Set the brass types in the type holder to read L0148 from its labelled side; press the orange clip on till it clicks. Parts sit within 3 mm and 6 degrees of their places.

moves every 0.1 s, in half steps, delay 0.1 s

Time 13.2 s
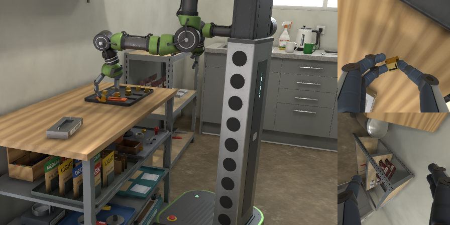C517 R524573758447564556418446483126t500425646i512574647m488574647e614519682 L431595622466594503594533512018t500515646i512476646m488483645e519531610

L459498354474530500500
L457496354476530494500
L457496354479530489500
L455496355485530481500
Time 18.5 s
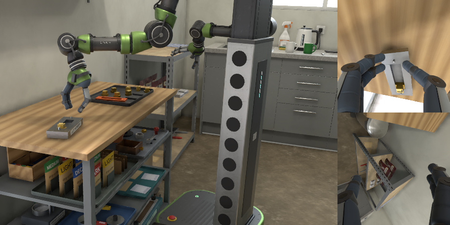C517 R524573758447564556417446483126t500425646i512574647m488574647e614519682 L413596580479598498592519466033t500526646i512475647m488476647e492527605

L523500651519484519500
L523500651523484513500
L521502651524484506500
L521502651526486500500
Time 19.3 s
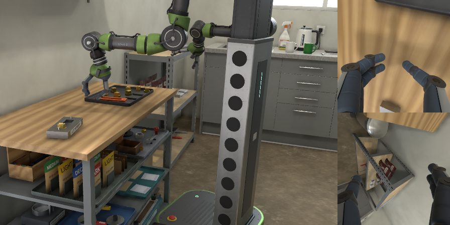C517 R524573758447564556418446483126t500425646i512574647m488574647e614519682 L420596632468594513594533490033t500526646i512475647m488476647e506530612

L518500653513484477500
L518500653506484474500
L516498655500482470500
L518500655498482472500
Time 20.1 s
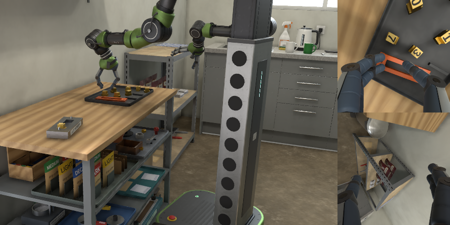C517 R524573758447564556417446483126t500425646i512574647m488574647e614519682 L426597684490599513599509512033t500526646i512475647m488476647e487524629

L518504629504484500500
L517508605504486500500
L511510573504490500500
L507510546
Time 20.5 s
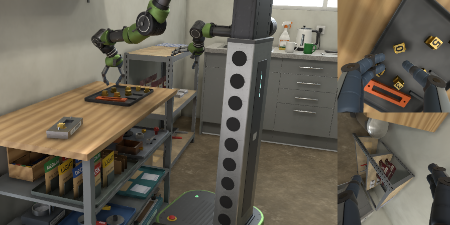C517 R524573758447564556418446483126t500425646i512574647m488574647e614519682 L430598706490599512597507522033t500526646i512475647m488476647e481518641

L503508522
L501502508502500502500
hold
hold
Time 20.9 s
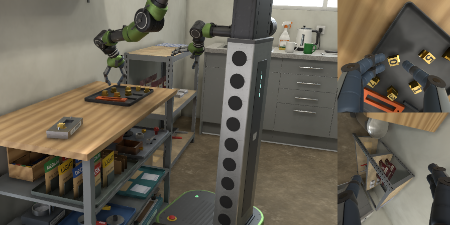C517 R524573758447564556418446483126t500425646i512574647m488574647e614519682 L430599713490599513597507524033t500526646i512475647m488476647e479516645

hold
L500514500
L500530500
L500536500
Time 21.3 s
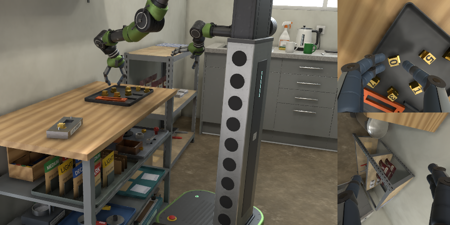C517 R524573758447564556418446483126t500425646i512574647m488574647e614519682 L430600713489598514597507524033t500526646i512475647m488476647e479515645

L500530498502500500500
L500518498
hold
hold
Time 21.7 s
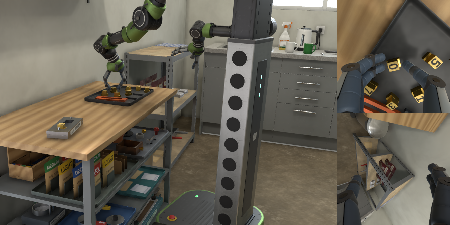C517 R524573758447564556418446483126t500425646i512574647m488574647e614519682 L430605713490598514597507524033t500526646i512475647m488476647e477513647

hold
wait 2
L500498500
hold
hold
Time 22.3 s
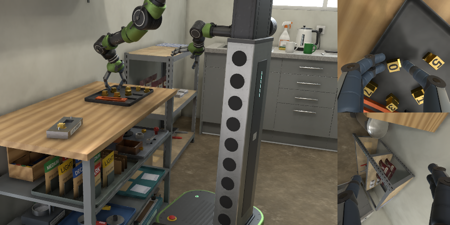C517 R524573758447564556418446483126t500425646i512574647m488574647e614519682 L430606713490598514597507524033t500526646i512475647m488476647e476513647

L502498500
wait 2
Lt500495501m500505501
Lt500493500m500508498
Lt500492499m500509497
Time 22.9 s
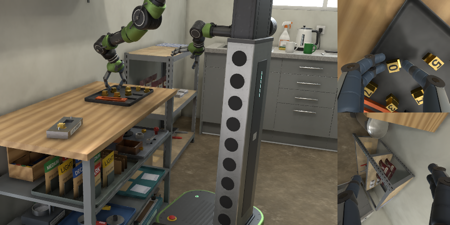C517 R524573758447564556418446483126t500425646i512574647m488574647e614519682 L430606713490598514597507524030t500523646i512475647m488478647e476513647

Lt500491498m500509497
Lt500492499m500507498
Lt500492499m500507498
Lt500492498
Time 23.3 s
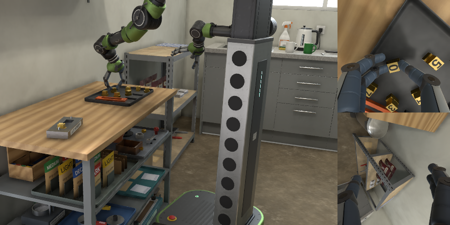C517 R524573758447564556418446483126t500425646i512574647m488574647e614519682 L430606713490598514597507524020t500516646i512475647m488484645e476513647

Lt500492497m500508497
Lt500492498
Lt500493498
Lm500509497
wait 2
L500488498
L500476498
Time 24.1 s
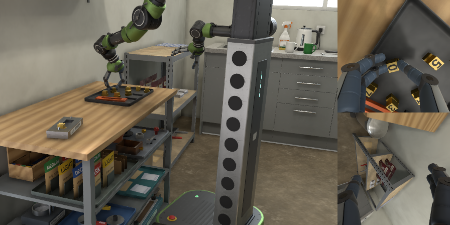C517 R524573758447564556418446483126t500425646i512574647m488574647e614519682 L430606713490598514597507524019t500515646i512475647m488483645e476513647

L500460494
L501450484
L500452464500504500500
L496462440498508500500
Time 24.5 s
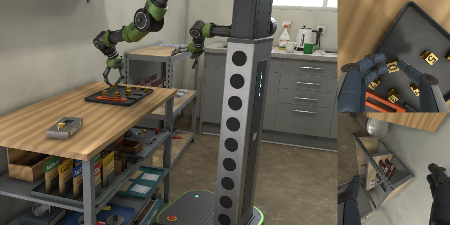C517 R524573758447564556418446483126t500425646i512574647m488574647e614519682 L430599712489598515597507524019t500515646i512475647m488483645e479515645

L490476406498512502500
L486488381498514502500
L483494361500518504500
L485498353500518506500
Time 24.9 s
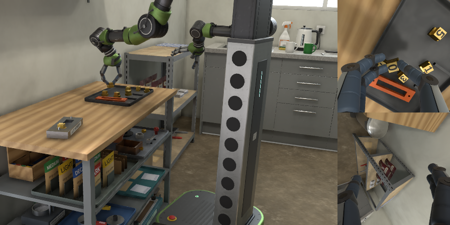C517 R524573758447564556418446483126t500425646i512574647m488574647e614519682 L428595696490598515598508517019t500515646i512475647m488483645e483521636

L484498349503518512500
L486498349505518518500
L486498349506520526500
L486498349506520530500
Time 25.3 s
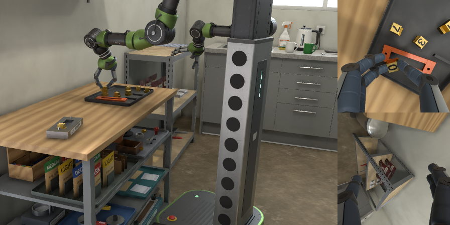C517 R524573758447564556418446483126t500425646i512574647m488574647e614519682 L424595671484597519599515507019t500515646i512475647m488483645e492526623

L486498349502518530500
L484498349496518526500
L484498349491518521500
L483498351487518517500
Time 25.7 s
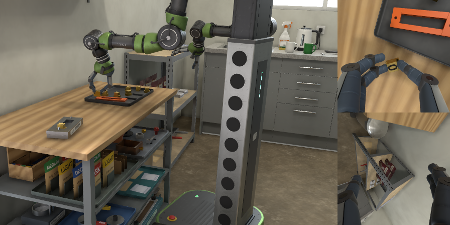C517 R524573758447564556418446483126t500425646i512574647m488574647e614519682 L422595645471593523595530496019t500515646i512475647m488483645e503530613

L485498351485516511500
L483496351483516509500
L482498349482516505500
L482498349482518503500
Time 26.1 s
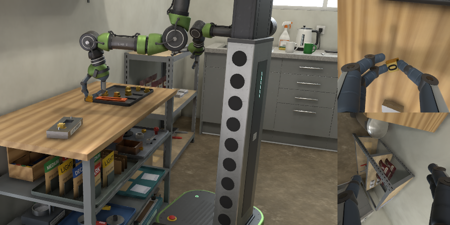C517 R524573758447564556418446483126t500425646i512574647m488574647e614519682 L419595620467593519592536484019t500515646i512475647m488483645e507530610

L481498349484518499500
L481496349486518495500
L479496349489518487500
L478496347493518480500
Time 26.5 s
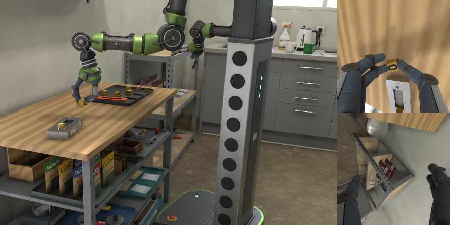C517 R524573758447564556418446483126t500425646i512574647m488574647e614519682 L415594594470594515590533472019t500515646i512475647m488483645e502530608

L476496347497518476500
L479496351500518476500
L482498365503518480500
L485498385503516486500
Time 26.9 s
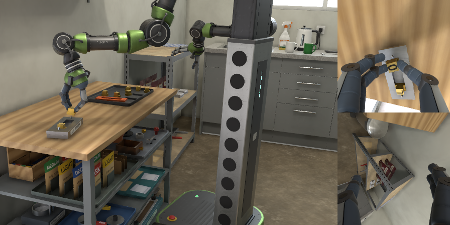C517 R524573758447564556418446483126t500425646i512574647m488574647e614519682 L412595569484597517590521462019t500515646i512475647m488483645e486525599

L491500414
L494500444498508498500
L498500470498504500500
hold
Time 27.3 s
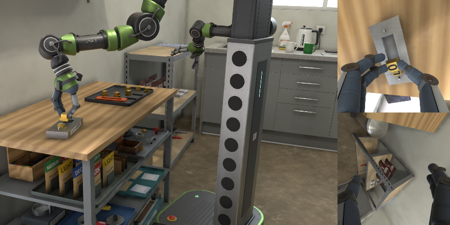C517 R524572757447564556417446483126t500425646i512574647m488574647e614519682 L410595554490598519588517456019t500515646i512475647m488483645e476519590

hold
hold
L500506502498500502500
L500512504496500502500
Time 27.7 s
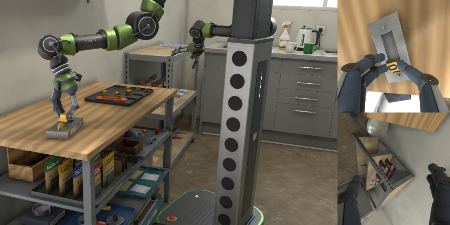C517 R524573758447564556417446483126t500425646i512574647m488574647e614519682 L410595553490598519588517456019t500515646i512475647m488483645e475518589

L500518504
L502518502
L502514500
L502510500
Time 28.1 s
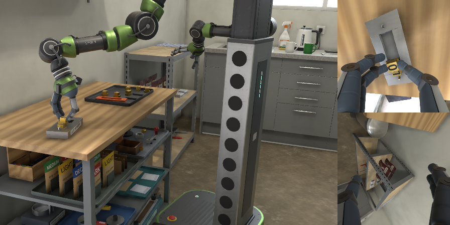C517 R524573758447564556417446483126t500425646i512574647m488574647e614519682 L410599554490598517588517456019t500515646i512475647m488483645e475518589

hold
L504500500
L506498500
L506500500
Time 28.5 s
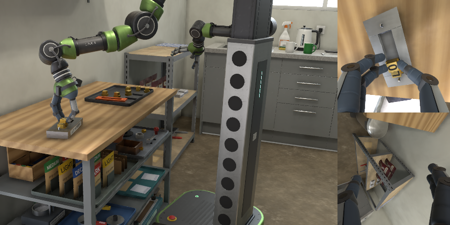C517 R524572758447564556417446483126t500425646i512574647m488574647e614519682 L410600554490598517588517456019t500515646i512475647m488483645e474518589

L502502500500500494500
L498504500499500488500
L494508500499500484500
L496510500499500484500
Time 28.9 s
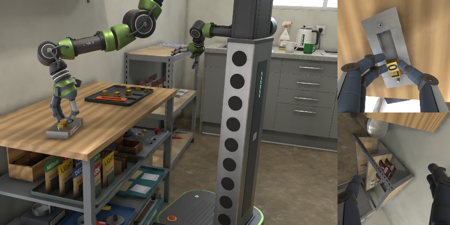C517 R524572758447564556418446483126t500425646i512574647m488574647e614519682 L410601553494598517589514456019t500515646i512475647m488483645e472517588

L498508498499500488500
L500504496
hold
hold
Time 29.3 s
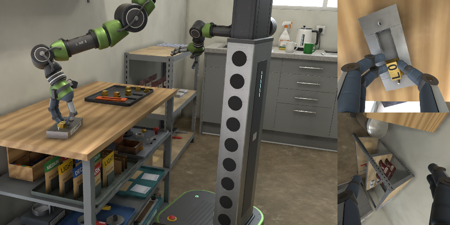C517 R523573758447564556417446483126t500425646i512574647m488574647e614519682 L409602553500599517589507456018t500514646i512475647m488483645e465511585

hold
hold
Lt500495499m500507498
Lt500498499m500502499
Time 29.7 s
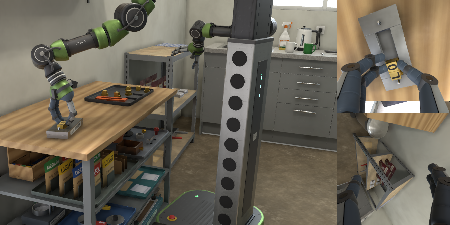C517 R524573758447564556417446483126t500425646i512574647m488574647e614519682 L409602553500599517589507456018t500514646i512475647m488483646e464511585

L502490500t500501500i500499500m500499500
L502478502500502500500t500503500i500497500m500498500
L505466512498506500500t500504500i500496500m500497500
L510460527498512500500t500504500i500495500m500496500
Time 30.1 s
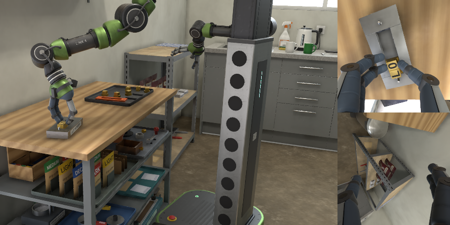C517 R524573758447564556417446483126t500425646i512574647m488574647e614519682 L409601553500599517589507455022t500516646i512474647m488481646e465512586

L522468557498524500500t500509499m500496500
L527478582498534502500i500501500
L535490612498546502500i500503500m500498501
L540496630496554502500t500502500i500505500
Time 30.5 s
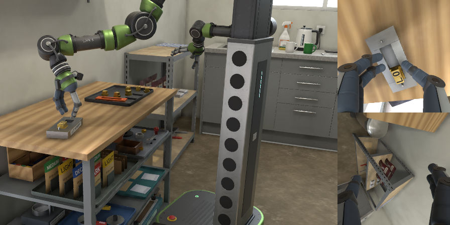C517 R524573758447564556417446483126t500425646i512574647m488574647e614519682 L412596563502599515581507442034t500525645i512471647m488477646e473518593

L545500641496560500500i500504500
L545500643496560502500
L545500645496562502500
L545500645498562502500
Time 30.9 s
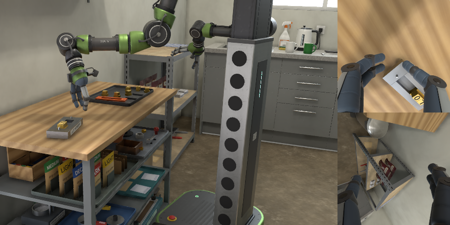C517 R524573758447564556417446483126t500425646i512574647m488574647e614519682 L419596586506599511557506418034t500526645i512475647m488476647e488526605

L545500645498562502500
L545500645498560504500
L545502645498560504500
L545502645498562504500
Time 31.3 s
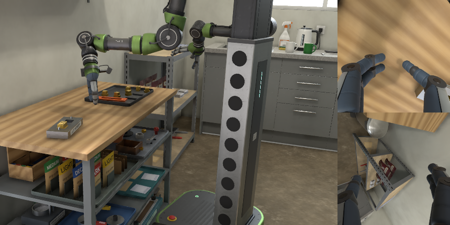C517 R524573758447564556417446483126t500425646i512574647m488574647e614519682 L426596611507600506524504403034t500526645i512475647m488476647e501529612

L545500643500562504500
L545500643500562504500
L545502645502562504500
L545502645502562504500
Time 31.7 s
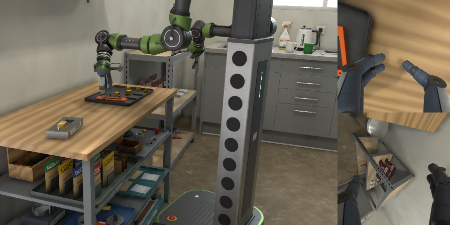C517 R524573758447564556417446483126t500425646i512574647m488574647e614519682 L434596636507600502487503401034t500526645i512475647m488476647e508530614

L543500646502562504500
L543500646502560504500
L543500646502560504500
L545502645502562504500
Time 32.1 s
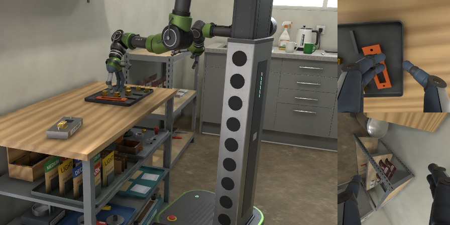C517 R524573758447564556417446483126t500425646i512574647m488574647e614519682 L441596660504600500453502412034t500526645i512475647m488476647e509530616

L543502646504562504500
L541502640504560504500
L536506624504552504500
L530510602504542502500
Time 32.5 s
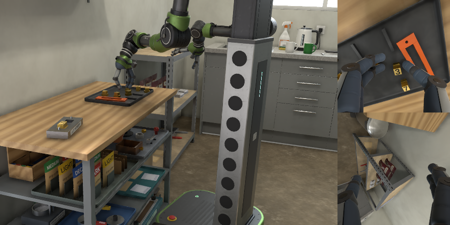C517 R524573758447564556417446483126t500425646i512574647m488574647e614519682 L448597685502600499425501434034t500526645i512475647m488476647e507529624

L522512571502530502500
L515510543502518502500
L507508520502510500500
hold
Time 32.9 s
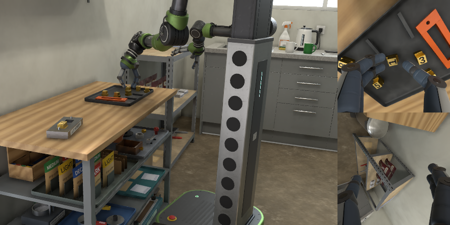C517 R524573758447564556418446483126t500425646i512574647m488574647e614519682 L452599697500600500414500448034t500526645i512475647m488476647e506528630

hold
hold
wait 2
L502514498
L500528496
